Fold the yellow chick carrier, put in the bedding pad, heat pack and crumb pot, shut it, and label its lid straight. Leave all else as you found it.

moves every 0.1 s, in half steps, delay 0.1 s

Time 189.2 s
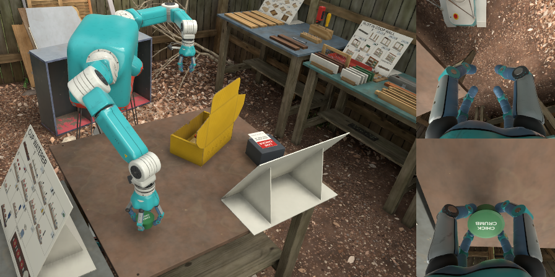C534 R472723462500600500599500485048t500470623i531500623m500532623r469500623e426631503 L491700708500600500425500566047t500530624i530500623m500470623r469500623e462649775

R550488618500468500500
R552488620502468500500
R550488622502468500500
R544486621502468500500
R530482618500472500500
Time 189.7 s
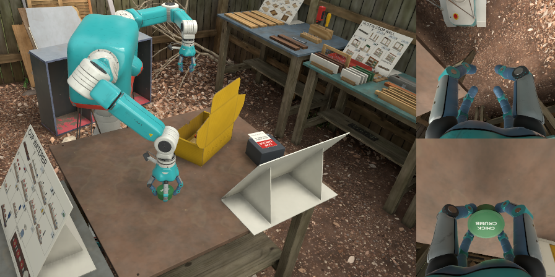C534 R486719495500600500599500516048t500470623i531500623m500532623r469500623e426627504 L491700708500600500425500566047t500530624i530500623m500470623r469500623e462649775

R514476617500478500500
R490466616502486500500
R474460615502492500500
R473460612500494500500
R479464609500494500500
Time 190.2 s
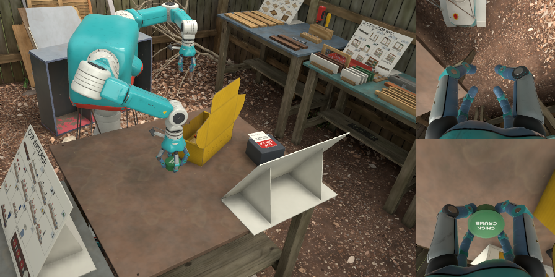C534 R488712526500600499594501533048t500470623i531500623m500532623r469500623e427627505 L491700708500600500425500566047t500530624i530500623m500470623r469500623e462649775

R499472604502490500500
R519480599502486500500e565576490
R542488595502482500500e596594504
R558492594500478500500e615598522
R564494594500476500500
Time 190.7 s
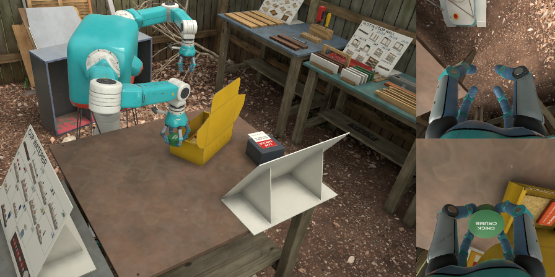C534 R490706554500600499590500544048t500470623i531500623m500532623r469500623e440641503 L491700708500600500425500566047t500530624i530500623m500470623r469500623e462649775

R564494594500476500500
R564496592502478500500
R560496586502478500500
R536496555500486500500
hold
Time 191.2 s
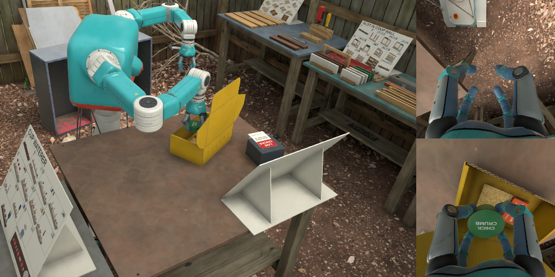C534 R506706577499600500580500560048t500470623i531500623m500531623r469500623e470660519 L491700708500600500425500566047t500530624i530500623m500470623r469500623e462649775

hold
hold
R504520498
R508542499500502498500
R504560498
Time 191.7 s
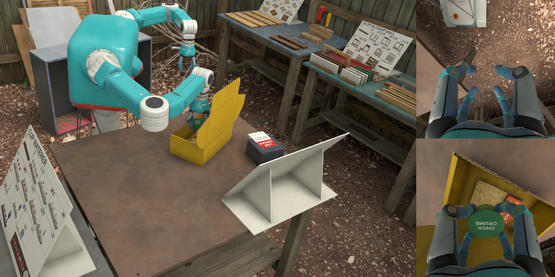C534 R510707581499600500577501563048t500470623i531500623m500531623r469500623e472661521 L491700708500600500425500566047t500530624i530500623m500470623r469500623e462649775

R500568500500502500500
R498568500
R498560500
R498546500
R498534500t500509497i487500496m500487496r513500496
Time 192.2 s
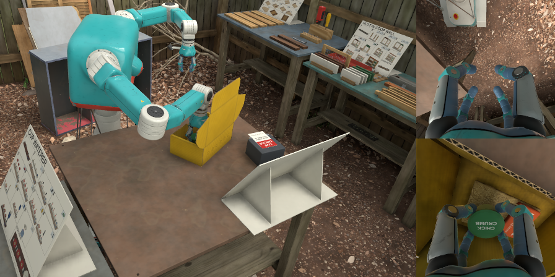C534 R510723581499600499578501562048t500470623i531500623m500531623r469500623e470670522 L491700708500600500425500566047t500530624i530500623m500470623r469500623e462649775

R498518500t500503499i496500499m500496499r505500499
Rt500499500i501500500m500501500r499500500
Rt500498500i502500500m500502500r498500500
Rt500497500i503500500m500503500r497500500
Rt500496500i504500500m500504500r496500500
Rt500488500i511500500m500511500r489500500
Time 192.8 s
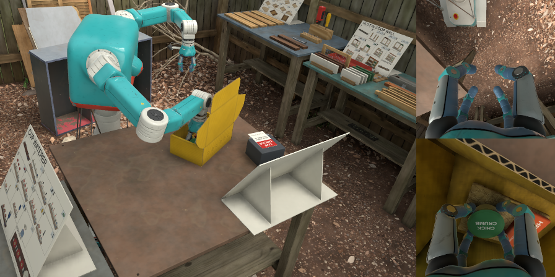C534 R510730581500600499578501562053t500467623i533500623m500534623r467500623e470672522 L491700708500600500425500566047t500530624i530500623m500470623r469500623e462649775

Rt500488500i511500500m500510500r489500500
Rm500508500r491500500
hold
Rt500499500
hold
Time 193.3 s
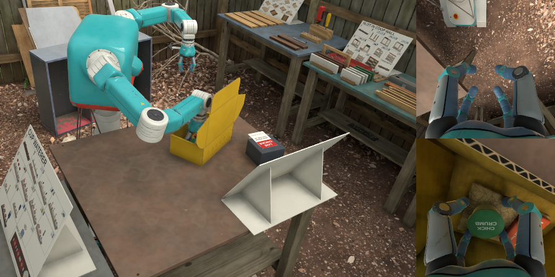C534 R510730581500600499578501562077t500454623i545500623m500545623r455500623e470672522 L491700708500600500425500566047t500530624i530500623m500470623r469500623e462649775

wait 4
R498472500
R498444500
R498422500
R498414502
R493412508500498500500
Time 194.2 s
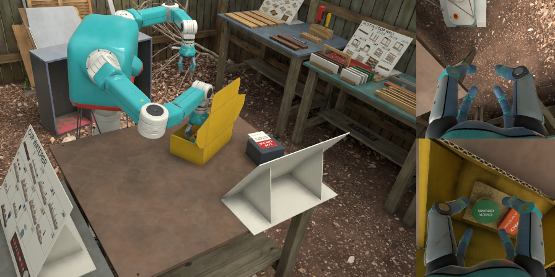C534 R510718581500600499578500562078t500454623i545500623m500545623r455500623e471668521 L491700708500600500425500566047t500530624i530500623m500470623r469500623e462649775

R485418517500494500500
R469438540500488500500
R456462561500482500500
R449474573500480502500
R451478569500480502500e539486543
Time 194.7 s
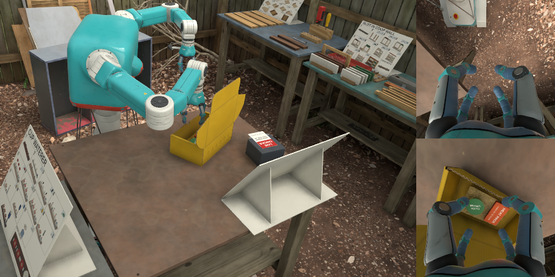C534 R503702591500600500571500570078t500454623i545500623m500545623r455500623e476661525 L491700708500600500425500566047t500530624i530500623m500470623r469500623e462649775

R469486544500488500500e524482526
hold
hold
hold
hold
